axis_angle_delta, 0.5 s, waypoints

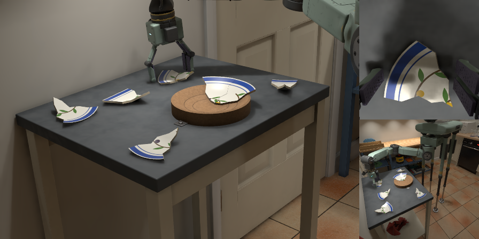R 779 -198 17, -5 -6 -100, -65 -76 8, 96. Base. Camera 190 1085 496, 37 -84 -40, -92 -39 -5

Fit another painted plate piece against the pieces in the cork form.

position: 0.0 0.0 -0.1; gripper: 7.8
base: 0.0 0.0 0.0
